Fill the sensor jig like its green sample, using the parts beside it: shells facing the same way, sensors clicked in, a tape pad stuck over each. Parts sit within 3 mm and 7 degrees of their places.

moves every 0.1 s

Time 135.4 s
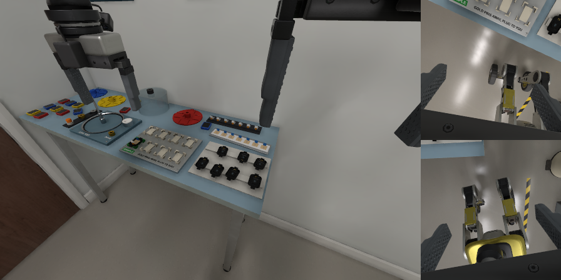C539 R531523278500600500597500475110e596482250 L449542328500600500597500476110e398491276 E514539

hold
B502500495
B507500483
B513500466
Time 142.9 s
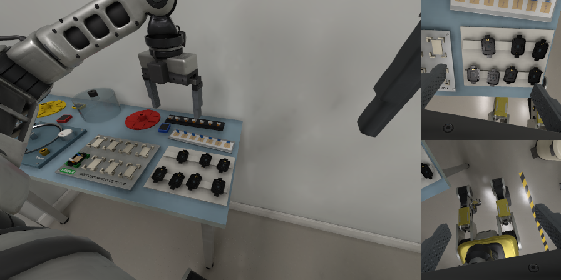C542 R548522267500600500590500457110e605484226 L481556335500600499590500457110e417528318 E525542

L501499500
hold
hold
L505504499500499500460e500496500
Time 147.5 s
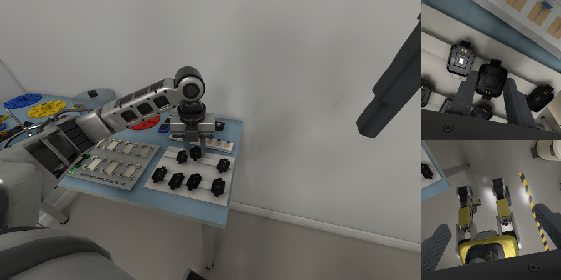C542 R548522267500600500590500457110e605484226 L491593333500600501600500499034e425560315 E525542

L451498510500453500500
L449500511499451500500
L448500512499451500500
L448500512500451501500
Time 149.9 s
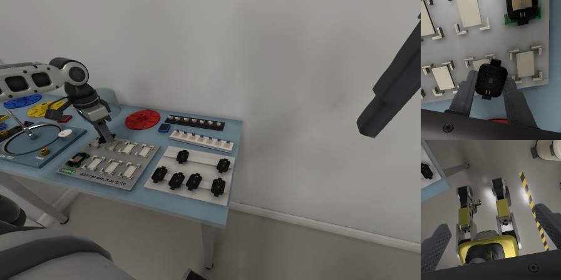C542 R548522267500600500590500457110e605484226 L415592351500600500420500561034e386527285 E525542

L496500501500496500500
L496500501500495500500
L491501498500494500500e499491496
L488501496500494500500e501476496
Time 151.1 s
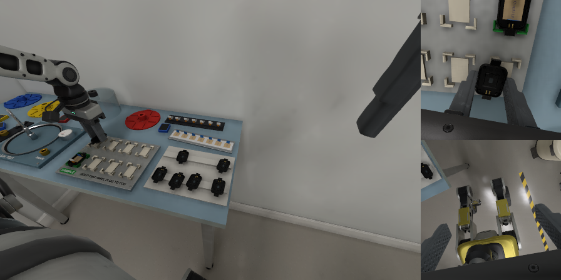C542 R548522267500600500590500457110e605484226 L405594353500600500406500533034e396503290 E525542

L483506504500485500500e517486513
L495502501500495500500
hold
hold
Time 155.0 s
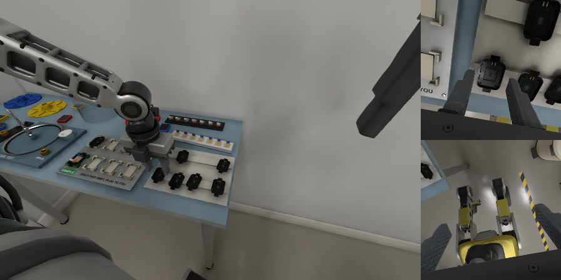C542 R548522267500600500590500457110e605484226 L465596318500600500597500476042e409499302 E525542

L500512501
L499505500
L500501500
hold
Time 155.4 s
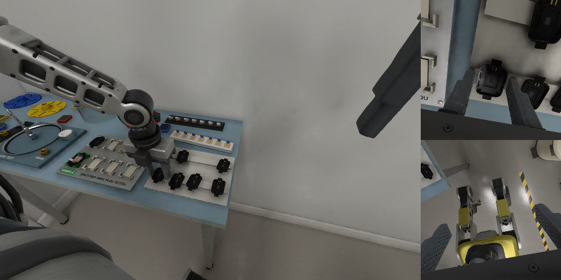C542 R548522267500600500590500457110e605484226 L465599318500600500597500476042e410500304 E525542

hold
L500500500500500500488
hold
hold
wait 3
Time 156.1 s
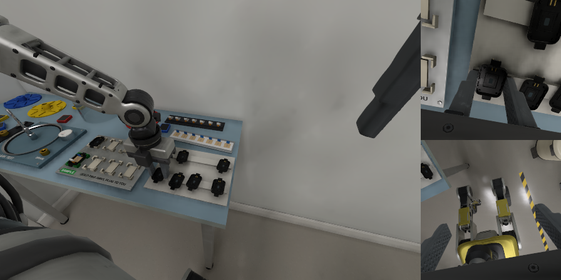C542 R548522267500600500590500457110e605484226 L465599318500600500597500476034e410500304 E525542

L500491500
L497482501
L487483508
L475490516
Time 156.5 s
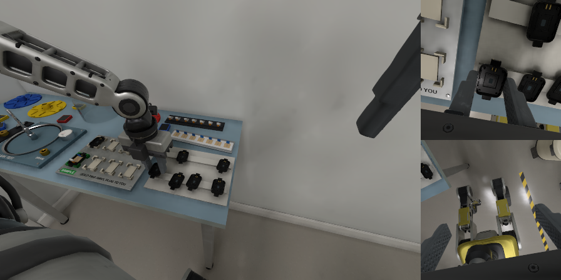C542 R548522267500600500590500457110e605484226 L464594319500600500597500476034e405499300 E525542

L466496522
L461499525e476514480
L459500526e483509483
L459500526
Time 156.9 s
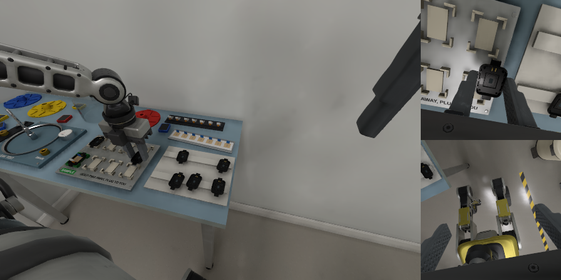C542 R548522267500600500590500457110e605484226 L447592330501600499597499476034e395505291 E525542

L459500527
L459500527
L459500526
L460501525
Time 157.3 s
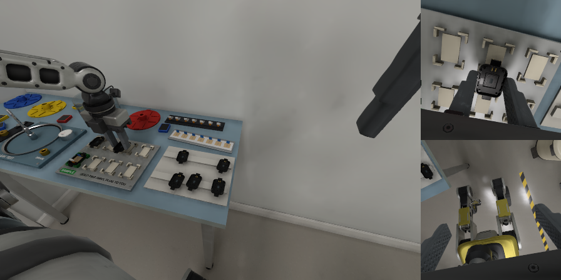C542 R548522267500600500590500457110e605484226 L429592342500600499597499476034e391509288 E525542

L467506521
L475510517e499510504
L486508509
L495503503
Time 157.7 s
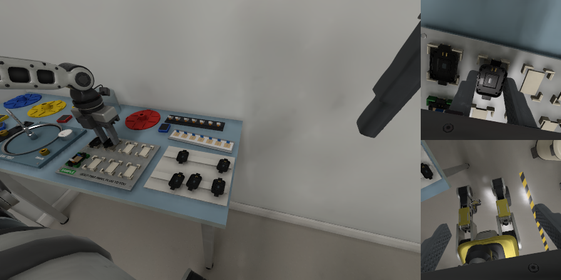C542 R548522267500600500590500457110e605484226 L418595349500600499597500476034e390513289 E525542

hold
hold
L501504500
L501508500
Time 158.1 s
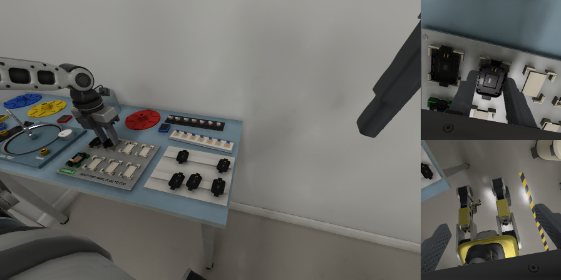C542 R548522267500600500590500457110e605484226 L417596350500600500597500476034e390513289 E525542

L501508500
L500505501501500500510
L500502501501500500508
hold
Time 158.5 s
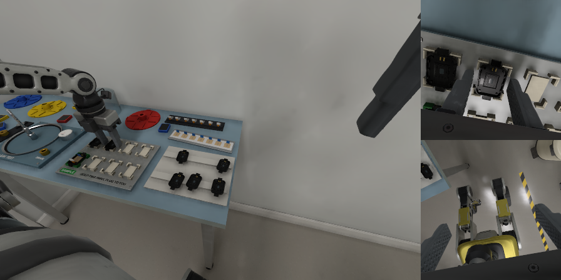C542 R548522267500600500590500457110e605484226 L418598350500600500597500476045e390515289 E525542

hold
hold
hold
L500491499
L503483499
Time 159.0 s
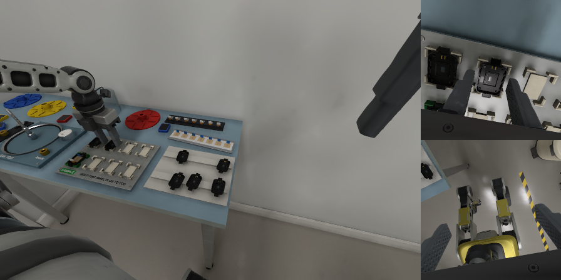C542 R548522267500600500590500457110e605484226 L418596350500600500597500476042e390514289 E525542

L517484497
L533491493500498500500e505495506
L544496490499497500500e509494512
L550498489500497500500e515490517
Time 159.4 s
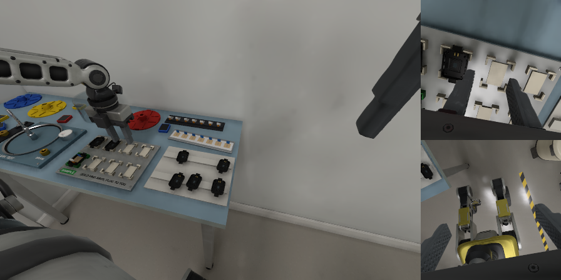C542 R548522267500600500590500457110e605484226 L433592346500600500598500479042e393511291 E525542

L552500489e521485520
L553500489500498499500e527481523
L553500489500497499500
L553500489500497499500
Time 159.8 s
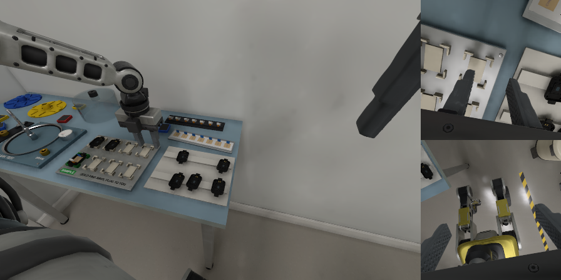C542 R548522267500600500590500457110e605484226 L456592341499600500598501482042e405503301 E525542

L553500489500497499500
L552500489500497499500
L545504490500498499500
L534507493500498499500e528499514
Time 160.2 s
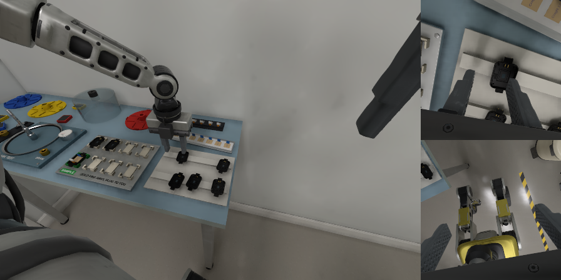C542 R548522267500600500590500457110e605484226 L477593336500600500599500486042e422497310 E525542

L518505497e513503508
L506501500
hold
hold
L499500500
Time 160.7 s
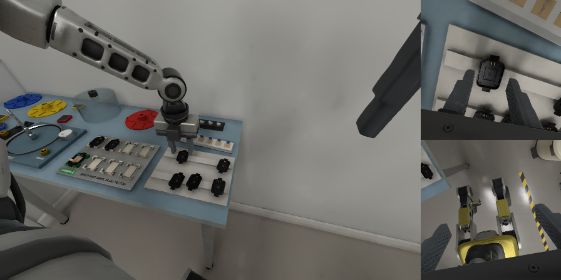C542 R548522267500600500590500457110e605484226 L480594336500600500599500487042e426498312 E525542

hold
L499500500
L499500500
hold
hold
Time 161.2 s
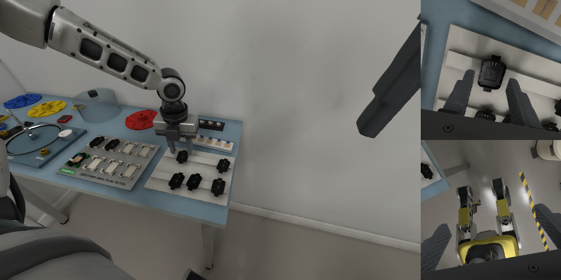C542 R548522267500600500590500457110e605484226 L480594336500600500599500487042e425498312 E525542

L500508500
L500515500
L500513500
L500505500
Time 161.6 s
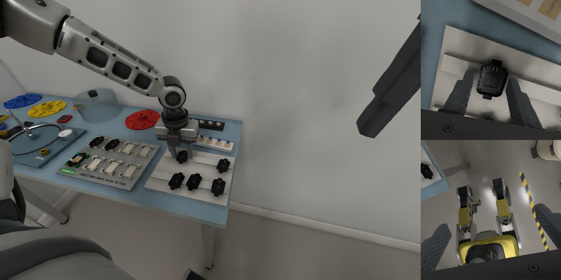C542 R548522267500600500590500457110e605484226 L480599336500600500599500487042e427499314 E525542

hold
hold
L500500500500500500488
hold
hold
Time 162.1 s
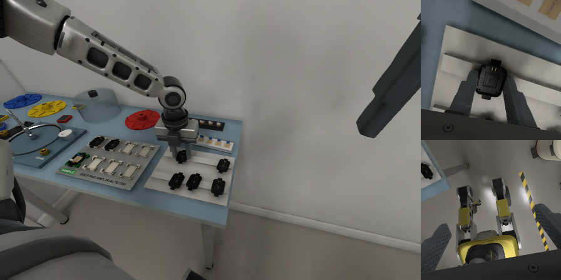C542 R548522267500600500590500457110e605484226 L480599336500600500599500487034e427499314 E525542

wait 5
L501500500
hold
L501500500
hold
hold
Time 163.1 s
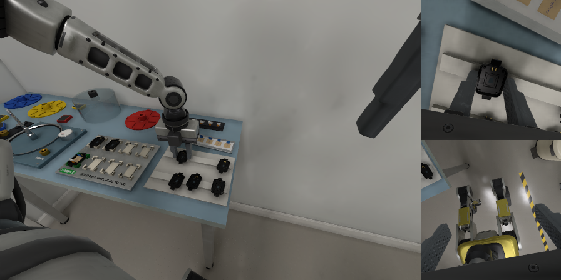C542 R548522267500600500590500457110e605484226 L480599336500600500599500487034e427499314 E525542

L500491500
L497483500
L485484498500501500500
L470489497500502501500
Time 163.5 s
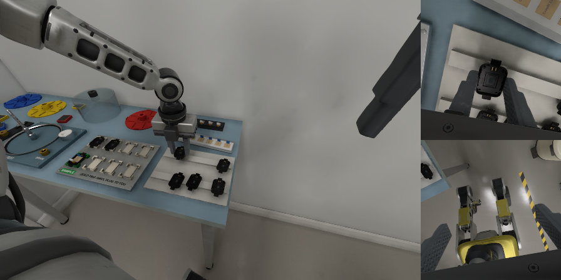C542 R548522267500600500590500457110e605484226 L477593335500600500599500486034e423498311 E525542

L459495496500502501500
L453499495500502500500
L452500495500502500500
L452500495500502501500
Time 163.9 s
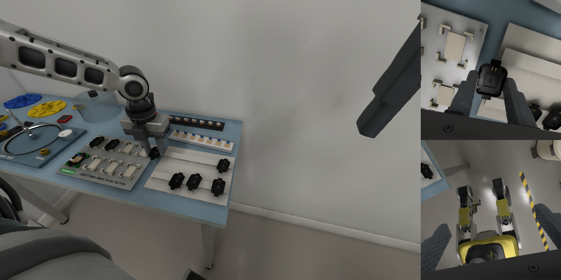C542 R548522267500600500590500457110e605484226 L458592333501600501599499483034e403503300 E525542

L454500496500502501500e466517468
L456501495499502501500e479499470
L454500495500502501500
L451499496500502501500
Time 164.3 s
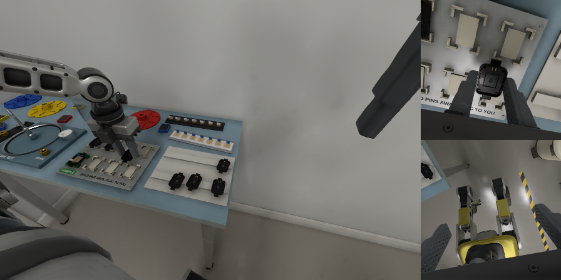C542 R548522267500600500590500457110e605484226 L438592331501600500598499480034e392505286 E525542

L451500495500502501500
L452501495500502501500
L458505496500502501500
L467509497
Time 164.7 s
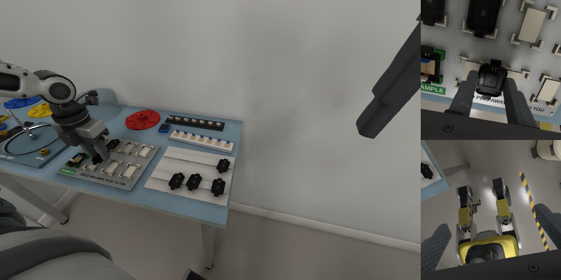C542 R548522267500600500590500457110e605484226 L418593330500600500597500476034e390499276 E525542

L480508498500501500500
hold
hold
hold
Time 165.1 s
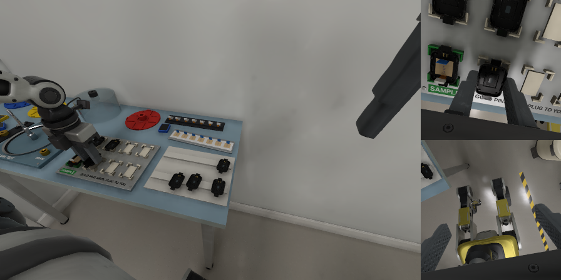C542 R548522267500600500590500457110e605484226 L413595329500600500597500476034e390499274 E525542

L500505499
L500509499
L500508500499500501500
L500505501499500501510
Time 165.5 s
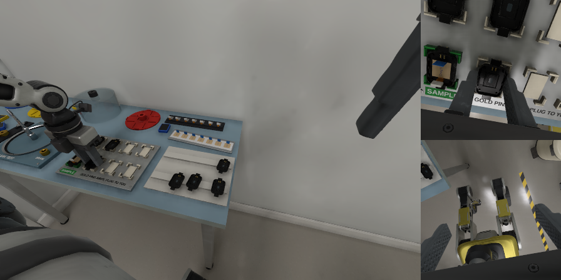C542 R548522267500600500590500457110e605484226 L413598329500600500597500476034e389500276 E525542

L500503500500500500508
hold
hold
hold
hold
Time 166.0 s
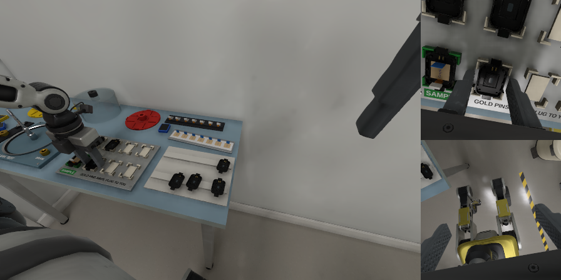C542 R548522267500600500590500457110e605484226 L413599329500600500597500476042e389501276 E525542

L500491500
L502483500500501500523
L515485496500510500500
L530491493500521500500
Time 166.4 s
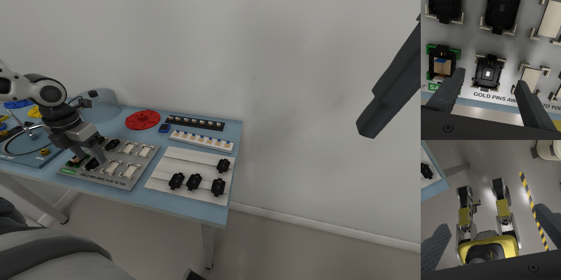C542 R548522267500600500590500457110e605484226 L415593328500600500595500469065e390499274 E525542

L540495491500528500500
L545499489500532500500
L547501488500534500500
L546500489500533500500e499522520
